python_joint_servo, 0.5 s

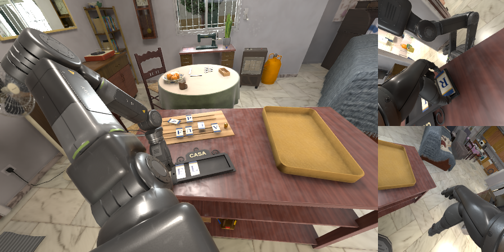R joints 120 32 -71 101 -98 104 -113, 461 -100 1187, 0 0 -100, 100 0 0, 96, tips 15 -12 123, 21 106 124, 4 106 125, -13 107 122, -28 104 102. L joints 34 127 -83 124 -33 54 25, 107 422 834, 18 -8 -98, 34 94 -1, 51, tips 14 -2 124, 15 -91 125, 6 -45 63, -10 -42 56, -22 -41 51. Torso joints 242. Base. Head 62 38. Camera 76 78 1340, 32 70 -64, 88 -47 -8
right.servo_j([2.093, 0.554, -1.241, 1.770, -1.704, 1.819, -1.973])
right.gripper.move(0.096)
right.move_thumb(0.015, -0.012, 0.123)
right.move_index(0.021, 0.106, 0.124)
right.move_middle(0.004, 0.106, 0.125)
right.move_ring(-0.013, 0.107, 0.122)
right.move_little(-0.028, 0.104, 0.102)
left.servo_j([0.587, 2.210, -1.452, 2.170, -0.576, 0.948, 0.441])
left.gripper.move(0.051)
left.move_thumb(0.014, -0.002, 0.124)
left.move_index(0.015, -0.091, 0.125)
left.move_middle(0.006, -0.045, 0.063)
left.move_ring(-0.010, -0.042, 0.056)
left.move_little(-0.022, -0.041, 0.051)
torso.move(0.242)
base.move(0.000, 0.000, 0.000)
head.move(1.078, 0.655)

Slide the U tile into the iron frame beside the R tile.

left.servo_j([0.615, 2.263, -1.559, 2.164, -0.549, 0.948, 0.354])
left.gripper.move(0.056)
left.move_thumb(0.014, 0.002, 0.124)
left.move_index(0.015, -0.096, 0.125)
left.move_middle(0.006, -0.043, 0.071)
left.move_ring(-0.010, -0.041, 0.062)
left.move_little(-0.021, -0.039, 0.056)
head.move(1.075, 0.655)
